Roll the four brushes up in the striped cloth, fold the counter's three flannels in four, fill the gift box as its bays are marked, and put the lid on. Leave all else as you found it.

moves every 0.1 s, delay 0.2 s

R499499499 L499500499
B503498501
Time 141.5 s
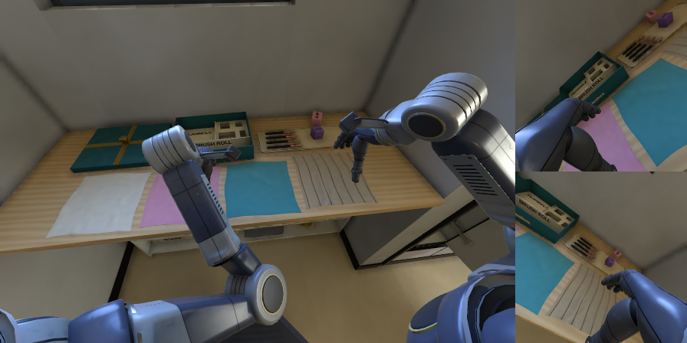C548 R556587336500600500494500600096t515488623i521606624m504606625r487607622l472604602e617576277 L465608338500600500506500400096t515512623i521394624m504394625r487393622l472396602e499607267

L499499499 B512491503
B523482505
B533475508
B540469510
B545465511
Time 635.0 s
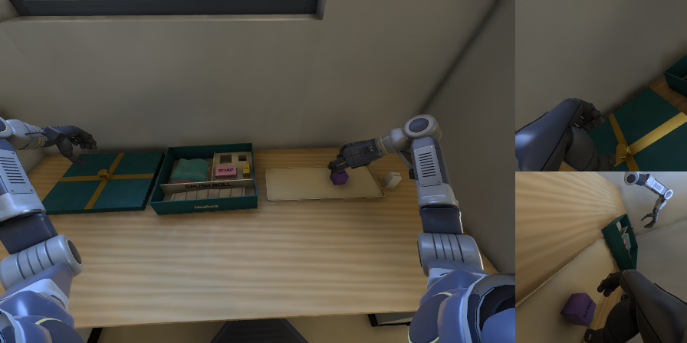C548 R575626365492591541402500482063t515508625i524586626m507586625r490540566l479539560e599605282 L363607361499599513505513401050t515486624i521421625m504421625r487421622l473418609e397602275

R500503500
R500507500
R500510499t500504500i500498500m500498500r500500499l500500499
R500511499t500502500r500501500l500500499
R500512499t500503500
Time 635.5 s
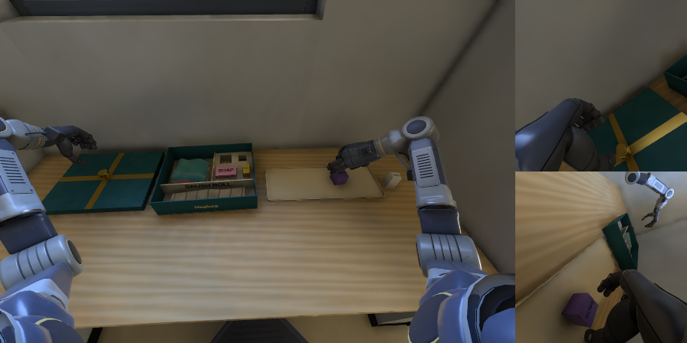C548 R575628365493591541402500482062t515509625i524586626m507586625r490540566l479539560e598607282 L363607361499599513505513401050t515486624i521421625m504421625r487421622l473418609e397602275

R500512499t500500499i500499500m500499500l500500501
R500510499t500504500i500498500m500498500r500500499l501500500
R500507499t500499500i500499500m500499500r500499500l500500501
Rt500499500
R500501499
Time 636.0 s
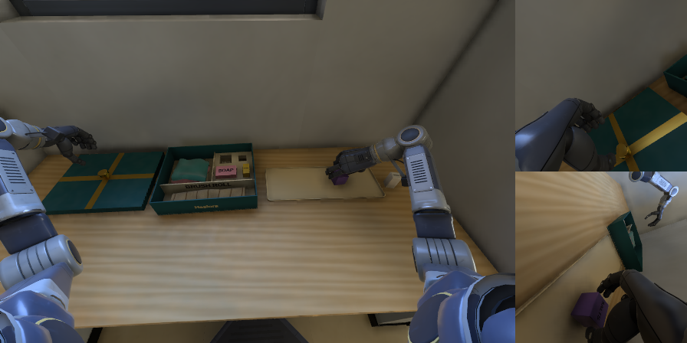C548 R575634365492591541402500482056t515512624i524583626m507583625r490540566l479539559e597609281 L363607361499599513505513401050t515486624i521421625m504421625r487421622l473418609e397602275

Rt500504500i500496500m500496500
Rt500505500i500495500m500495500
Rt500505500m500495500
Rt500504500i500495500m500495500
Rt500504500i500495500m500495500
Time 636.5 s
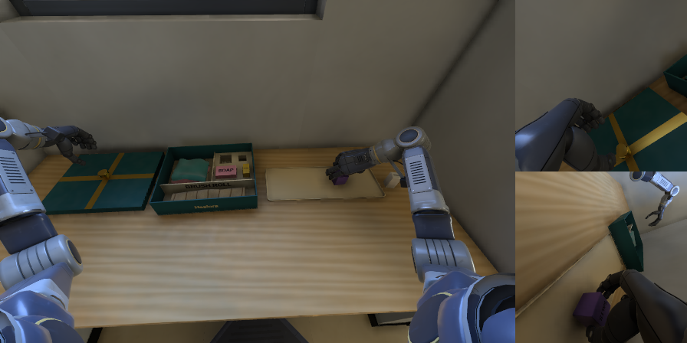C548 R575635365492591541402500482049t515515624i524579626m507579625r490540566l479539560e597609281 L363607361499599513505513401050t515486624i521421625m504421625r487421622l473418609e397602275

Rt500504500i500495500m500495500
Rt500504500i500494500m500495500
Rt500499500i500499500m500499500
Rt500505499i500498499m500498499r500501499l500500499
R501499499t501510499i500497499m500497499r500500497l501500497
hold
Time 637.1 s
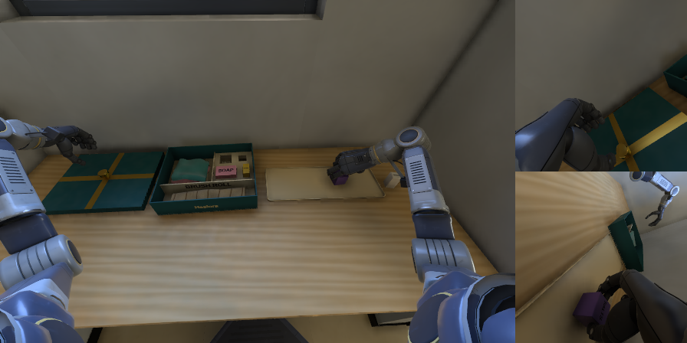C548 R575635365492591541402500482042t515517624i524573626m507574625r490540566l479539560e597609281 L363607361499599513505513401050t515486624i521421625m504421625r487421622l473418609e398602275

Ri499495499m499496499r500500497
R500499499m499495499r500500497l501500497
hold
Rr500500497
Rm500496499r500500497l500500498
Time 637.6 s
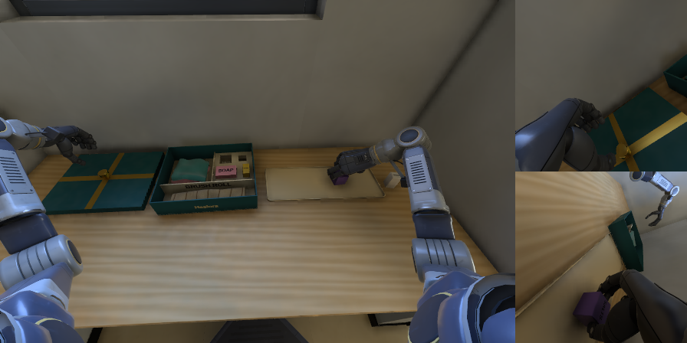C548 R575635365492591541402500482040t515518625i523573625m506573625r491540561l480539555e597609281 L363607361499599513505513401050t515486624i521421625m504421625r487421622l473418609e397602275

hold
R500498499
R499490499t500509499r499501498l500501498
R498480499
R493473500
R485469501e503488510
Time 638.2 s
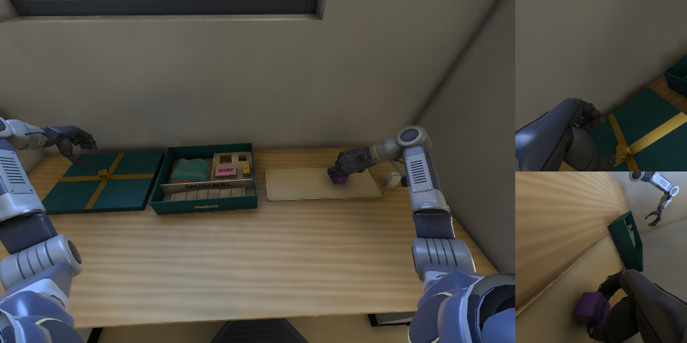C548 R575632365492591542402500482040t515518625i523573625m506573625r490540558l479540552e597608282 L363607361499599513505513401050t515486624i521421625m504421625r487421622l473418609e397602275

R474471503r500502499l500501499
R464475505500501501500
R459479506
R458481507500501500500
R457486508500502500500
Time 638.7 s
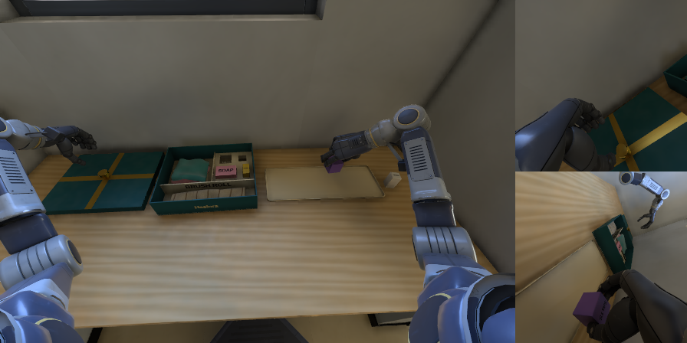C548 R561617368492591541401499483040t515518625i523573625m506573625r490542556l478541551e595604288 L363607361499599513505513401050t515486624i521421625m504421625r487421622l473418609e397602275

R455492508
R455496508501501500500e485496515
R456497508501501500500e485495515
R456497508500502500500t499509498r500501499l500501500e482494516
R455497508e479493516
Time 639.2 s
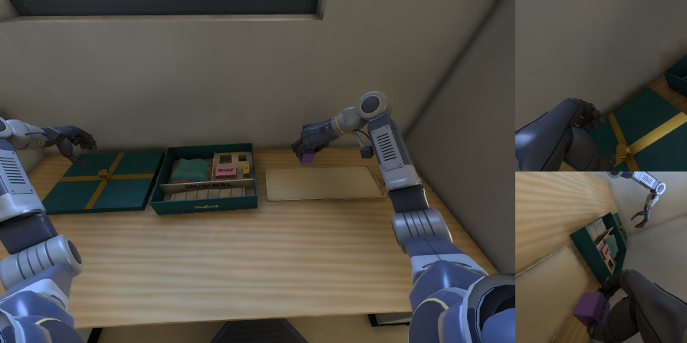C548 R536612372494591542401500485040t515518625i523573625m506573625r490542556l478541551e587601297 L363607361499599513505513401050t515486624i521421625m504421625r487421622l473418609e398602275

R455497509501501501500e477493516
R455497509501501501500e476492515
R455497508501502500500e475491515
R455497508e474489515
R455497508500501501500
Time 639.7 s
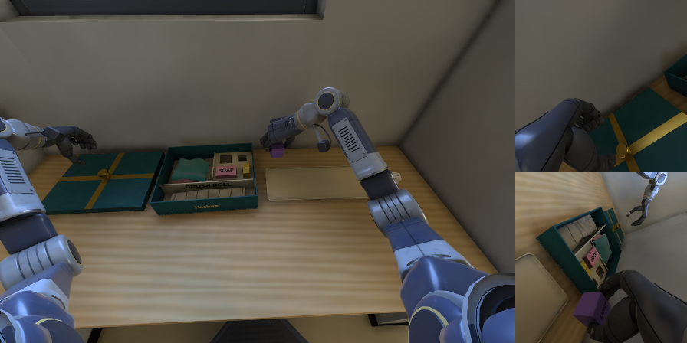C548 R511611378495591542401500488040t514518624i523573625m506573625r490543556l478542551e574597306 L363607361499599513505513401050t515486624i521421625m504421625r487421622l473418609e398602275

R456497508500501501500
R457498508501501500500
R456499507501501500500
R456503506
R459507505
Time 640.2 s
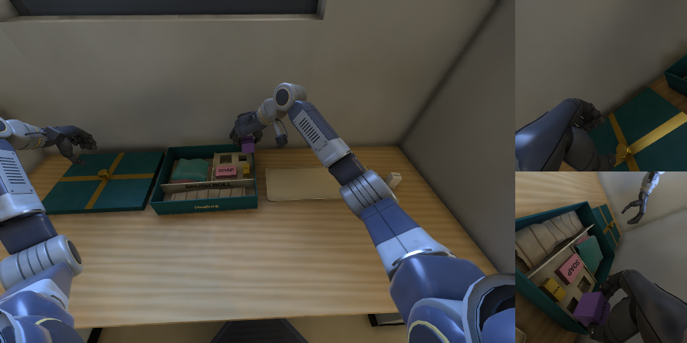C548 R485611383496591542400500490040t514518624i523573625m506573625r490543556l478542551e557589312 L363607361499599513505513401050t515486624i521421625m504421625r487421622l473418609e398602275

R470517504
R483525502
R494526500
R500520499
R502511499
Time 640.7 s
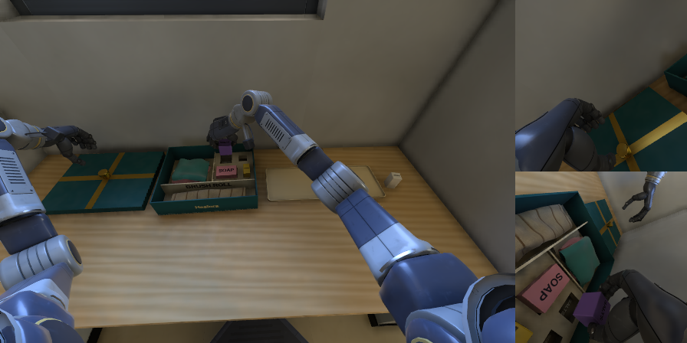C548 R468620385496591542400500491040t514518624i523573625m506573625r490543556l478542551e545589312 L363607361499599513505513401050t515486624i521421625m504421625r487421622l473418609e398602275

hold
hold
hold
hold
hold
R503499498
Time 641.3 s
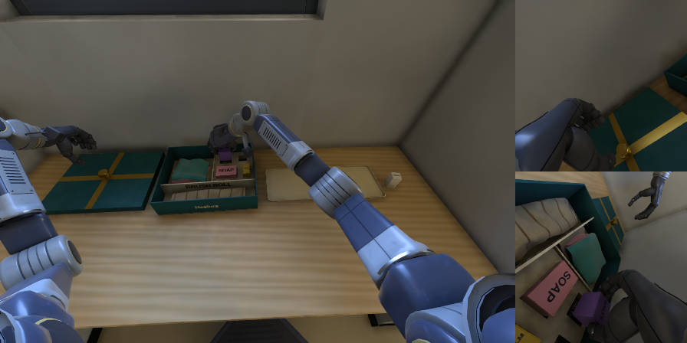C548 R468624386496591542400500491040t514518624i523573625m506573625r490543556l478542551e544590311 L363607361499599513505513401050t515486624i521421625m504421625r487421622l473418609e398602275

hold
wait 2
R501499499t501509499i500496500
R500501499500501500500
R499502499
R500504499
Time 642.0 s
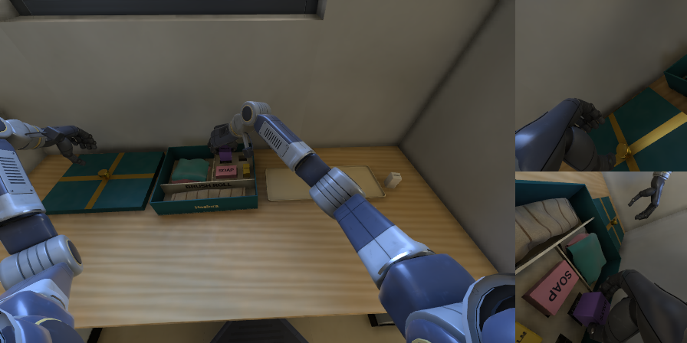C548 R468624386496591542400500491040t514518624i523573625m506573625r490543556l478542551e545591311 L363607361499599513505513401050t515486624i521421625m504421625r487421622l473418609e398602275

R500504499
R501504499
R501503499e500498501
R501503499
R501503499
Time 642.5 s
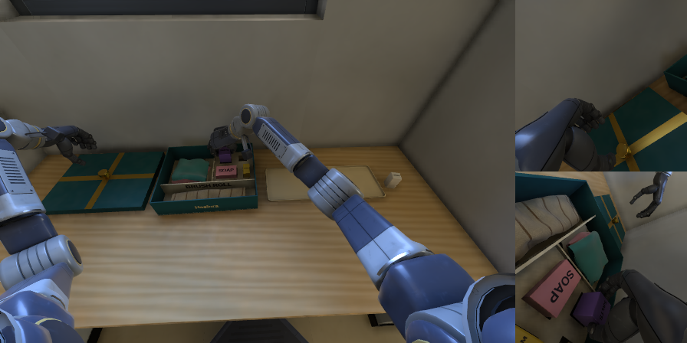C548 R468627386496591542400500491040t515518624i524573626m506573625r490543556l478542551e544591311 L363607361499599513505513401050t515486624i521421625m504421625r487421622l473418609e398602275

R501505498
R501504498
R501504498
R501504499
R502503499
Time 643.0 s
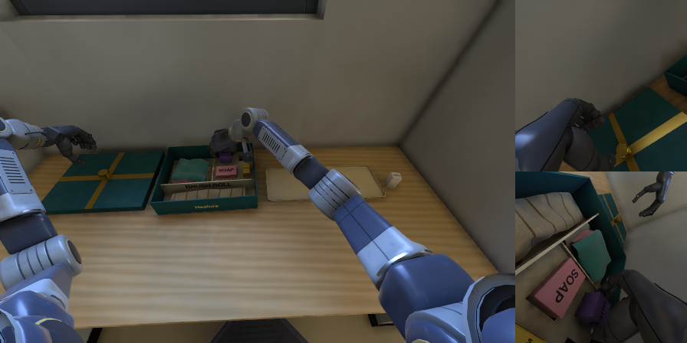C548 R468630386496591542400500492040t515518624i524573626m506573625r490543556l478542551e544592311 L363607361499599513505513401050t515486624i521421625m504421625r487421622l473418609e398602275

R501501498
hold
hold
Rt501507499i500497499m500497499
Rt500502500i500499500m500499500
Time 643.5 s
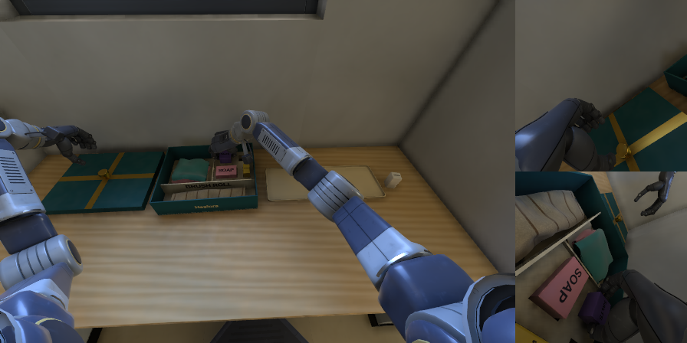C548 R468631386496591542400500492040t515518624i524573626m506573625r490543556l478542551e544592311 L363607361499599513505513401050t515486624i521421625m504421625r487421622l473418609e398602275

Rt500499500i500501500m500501500
Rt500498500i500502500m500502500
Rt500497500i500503500m500503500
Rt500496500i500505500m500504500
Rt500497500i500505500m500504500r500498504l501498503
Rt500499500i500503500m500503500l500499503
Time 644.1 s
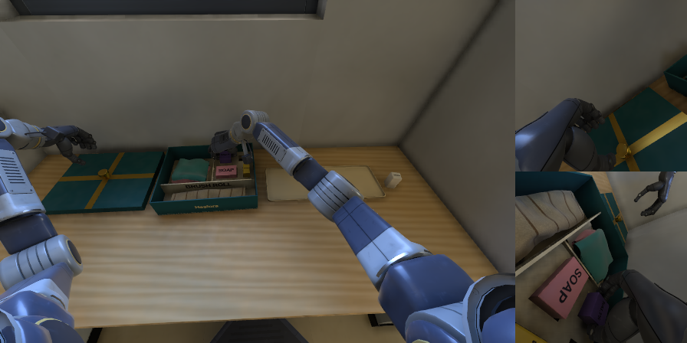C548 R468631386496591542400500492045t515515624i524576626m506576625r490543556l478542551e544592311 L363607361499599513505513401050t515486624i521421625m504421625r487421622l473418609e398602275

Rr500498507l501498505
Rl500499503
Rr500500504
R501496499r500500502l501499503
R501492499r500500502l501499503
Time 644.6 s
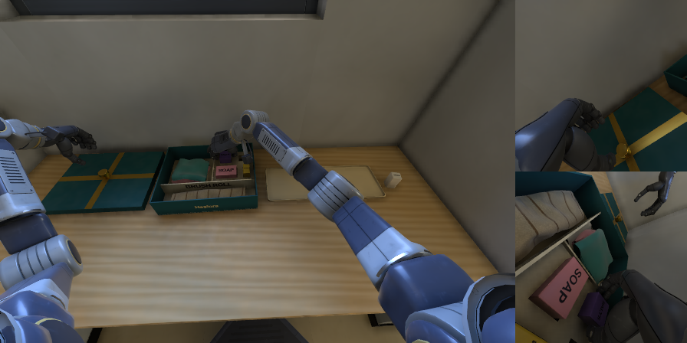C548 R468631386496591542400500492051t514514624i524580626m506580625r490540563l478540556e544592311 L363607361499599513505513401050t515486624i521421625m504421625r487421622l473418609e398602275

R502486499r500500502
R502481498
R503477497l500500501
R505474497m500501500
R506476497
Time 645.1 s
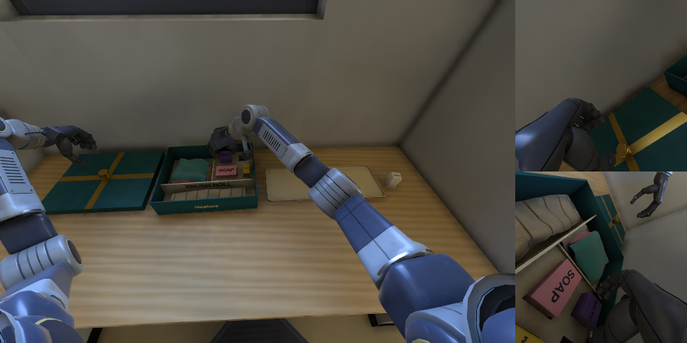C548 R468624386496591542400500491051t514514624i524580626m506580625r490541566l479539559e545590312 L363607361499599513505513401050t515486624i521421625m504421625r487421622l473418609e398602275

R505479497
R504488497
R502496498
hold
R501499499
